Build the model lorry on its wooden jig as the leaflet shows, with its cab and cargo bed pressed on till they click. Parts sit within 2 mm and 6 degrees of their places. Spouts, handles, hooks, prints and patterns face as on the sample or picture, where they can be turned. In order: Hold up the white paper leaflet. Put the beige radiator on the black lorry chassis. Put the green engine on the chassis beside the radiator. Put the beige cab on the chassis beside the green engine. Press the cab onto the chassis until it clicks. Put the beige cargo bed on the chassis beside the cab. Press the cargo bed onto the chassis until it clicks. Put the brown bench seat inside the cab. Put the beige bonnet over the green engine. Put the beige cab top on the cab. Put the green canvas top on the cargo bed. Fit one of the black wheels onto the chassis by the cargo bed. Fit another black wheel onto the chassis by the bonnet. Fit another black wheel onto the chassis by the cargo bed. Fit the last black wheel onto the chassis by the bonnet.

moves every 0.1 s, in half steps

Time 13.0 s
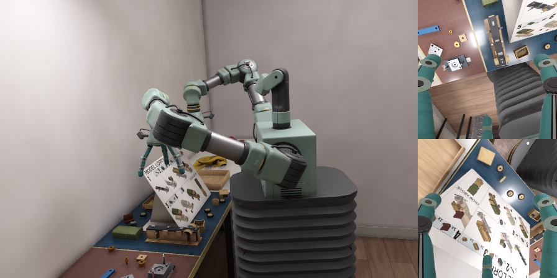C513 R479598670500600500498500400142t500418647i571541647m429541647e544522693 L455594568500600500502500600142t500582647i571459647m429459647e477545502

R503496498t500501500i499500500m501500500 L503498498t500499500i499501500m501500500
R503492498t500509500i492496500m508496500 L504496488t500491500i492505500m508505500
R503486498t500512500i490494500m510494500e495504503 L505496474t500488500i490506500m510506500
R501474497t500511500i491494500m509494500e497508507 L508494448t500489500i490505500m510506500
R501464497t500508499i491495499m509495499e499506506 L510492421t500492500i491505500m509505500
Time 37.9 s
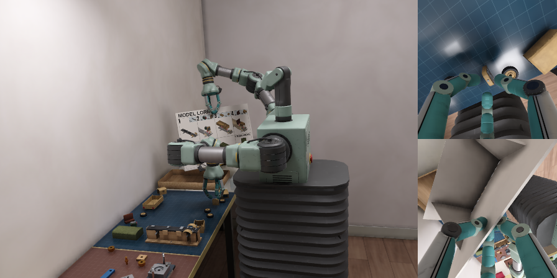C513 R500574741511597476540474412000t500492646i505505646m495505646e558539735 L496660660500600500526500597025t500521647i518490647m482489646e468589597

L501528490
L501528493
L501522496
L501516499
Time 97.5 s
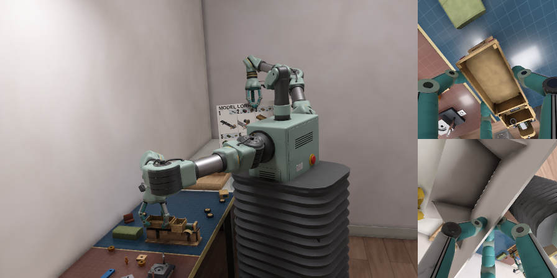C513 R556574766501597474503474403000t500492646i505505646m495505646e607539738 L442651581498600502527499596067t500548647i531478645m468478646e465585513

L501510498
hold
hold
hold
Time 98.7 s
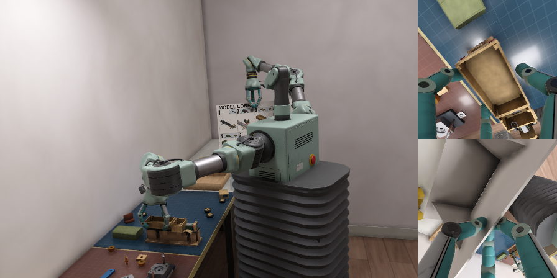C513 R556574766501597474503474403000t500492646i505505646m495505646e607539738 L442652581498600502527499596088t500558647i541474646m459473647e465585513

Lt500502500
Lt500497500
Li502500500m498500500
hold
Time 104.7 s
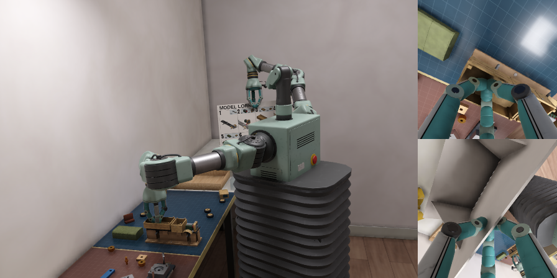C513 R557574766501597474503474403000t500492646i505505646m495505646e606539738 L440652585499600501571500570000t500505646i506497646m496496646e461583518

L500498494499500497500
L500482494
L500464494
L502448494
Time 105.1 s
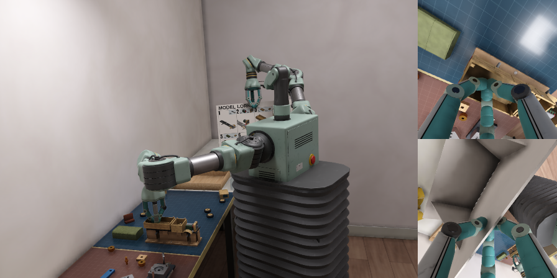C513 R556574766501597474503474403000t500492646i505505646m495505646e607539738 L440650585500600500571500570000t500506646i506497646m496497646e461583518

L506454496
L505472498
hold
hold
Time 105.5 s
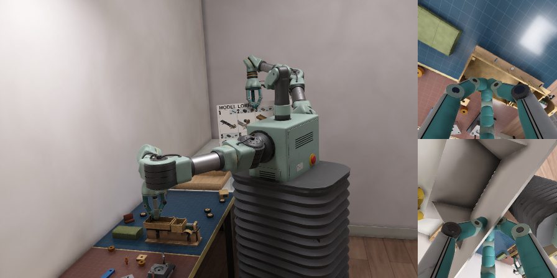C513 R556574766501597474503474403000t500492646i505505646m495505646e607539738 L440646585500600500571500570000t500506646i506497646m496497646e462582517

hold
Lt500479486i473515478m527516477
L501494496t500483489i478513483m523514482
L503480497t500490492i485509488m515509488
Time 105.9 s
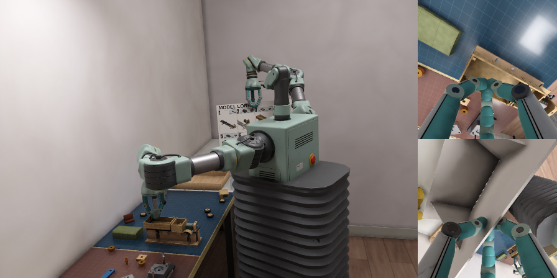C513 R556574766501597474503474403000t500492646i505505646m495505646e607539738 L440645585500600500571500571000t500506646i506497646m496497646e462582517

L501464498t500504497i500501496m500500496
L501446498t500513500i511495500m489493500
L501436498t500513501i512494501m488492501
L503440499t500509502i509494502e497478507
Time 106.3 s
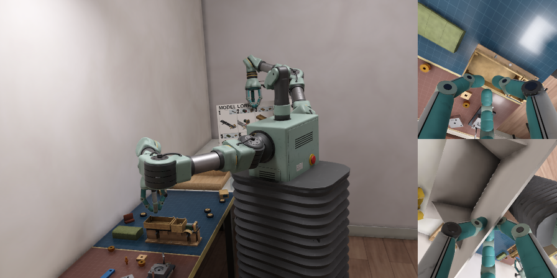C513 R556574766501597474503474403000t500492646i505505646m495505646e607539738 L440638585500600500571500570018t500519646i515493646m486491646e462581517

L503450499t500503501i504497501m495497501
L503468499
Lt500499500i499500500
Lm500501500
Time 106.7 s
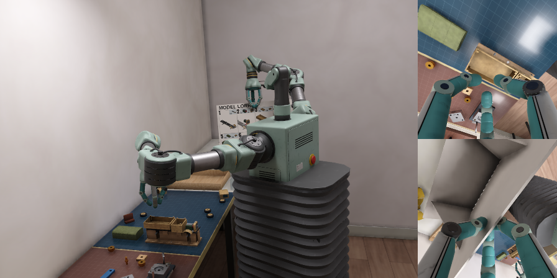C513 R556574766501597474503474403000t500492646i505505646m495505646e607539738 L440633585500600500571500570023t500520646i517491646m484489646e462579518

L501496496
Lt500499500
Lt500499500i499500500m501501500
hold
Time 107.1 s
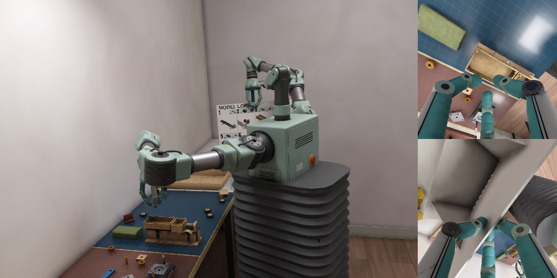C513 R556574766501597474503474403000t500492646i505505646m495505646e607539738 L440633585500600500571500570021t500518646i516491646m484491646e462579517

hold
B498500504
B494499517
B488497535
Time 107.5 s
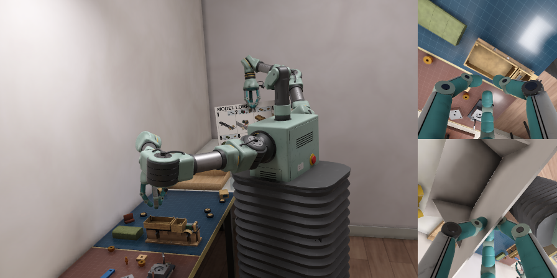C513 R552574765502597474506474404000t500492646i505505646m495505646e605539738 L442633580500600500569500573020t500518646i516491646m484491646e465579515

B483495551
B479494560
B478494563
B480495559
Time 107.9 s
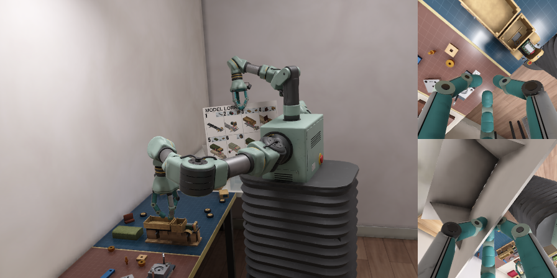C513 R535573755506597475523474406000t500492646i505505646m495505646e592539738 L460633553500600500554500584020t500518646i516491646m484491646e491579494

B484496549
B489497534
B495498515
hold
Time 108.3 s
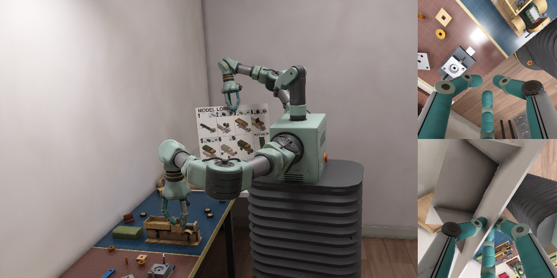C513 R526573749509597476531474409000t500492646i505505646m495505646e582539737 L468633542500600500547500588020t500518646i516491646m484491646e508579484

hold
hold
hold
hold
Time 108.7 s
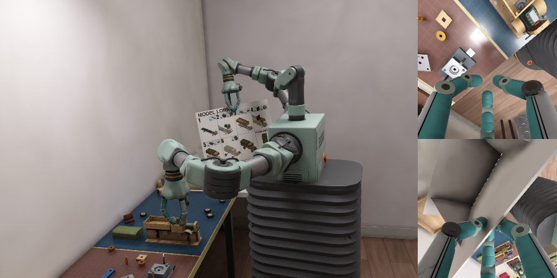C513 R526574750509597476531474408000t500492646i505505646m495505646e583539738 L468633543500600500547500588020t500518646i516491646m484491646e508579484

hold
hold
hold
hold
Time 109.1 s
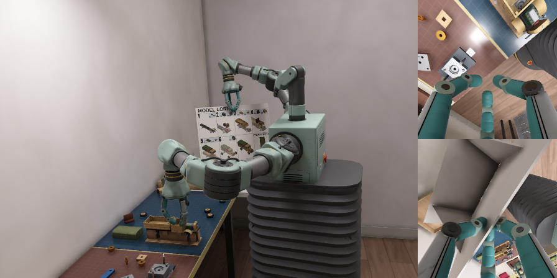C513 R526574750508597475531474408000t500492646i505505646m495505646e583539737 L468633543500600500547500588020t500518646i516491646m484491646e508579484

hold
hold
L493500509500490500500
L482502524502476501500
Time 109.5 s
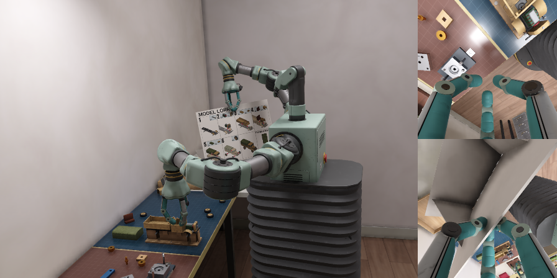C513 R526574750508597476531474408000t500492646i505505646m495505646e583539738 L467633543500600500545500589020t500518646i516491646m484491646e508579485

L464506546502456501500
L451510563503436502500
L440512577506418505500
L433514587508404506500
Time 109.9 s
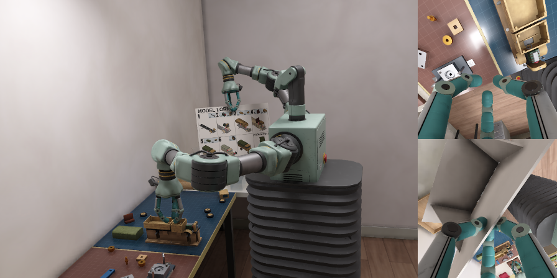C513 R526574750508597476531474408000t500492646i505505646m495505646e583539737 L459635553498600501512499599020t500518646i516491646m484491646e499576491

L430514590509396507500
L429514592511390506500
L430512590512388504500
L430512590515386504500e436502582
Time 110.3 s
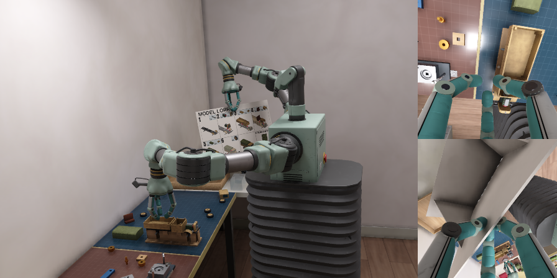C513 R526574750508597476531474408000t500492646i505505646m495505646e583539738 L449637566494600504462494592020t500518646i516491646m484491646e488575503

L431512588515386504500e442512579
L434512588516386502500e445514581
L435512587519386502500
L437514585520386500500
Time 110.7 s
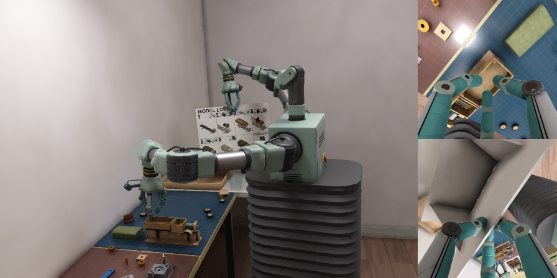C513 R526574750508597476531474408000t500492646i505505646m495505646e583539738 L436639582489599508412487546020t500518646i516491646m484491646e479577515

R502494497 L436514582520386500500
L437514581523386500500
L439514579524386498500
L439514579525386497500
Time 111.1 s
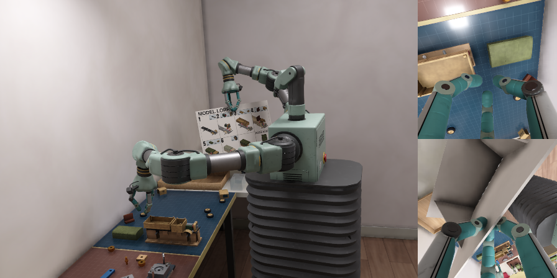C513 R526574750508597475531474408000t500492646i505505646m495505646e583539738 L426642595484598511402486485020t500518646i516491646m484491646e473581527

L442514579526388495500
L443516577529388495500
L444518576529388495500
L445518574531388493500
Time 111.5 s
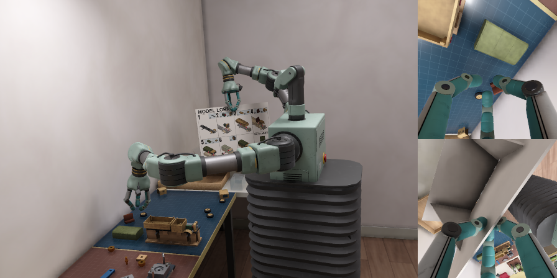C513 R526574750508597476531474408000t500492646i505505646m495505646e583539738 L416645608480597514428495430020t500518646i516491646m484491646e469587539

L446518572532388492500
L449520569535388491500
L453522567536388490500
L455524564539388489500
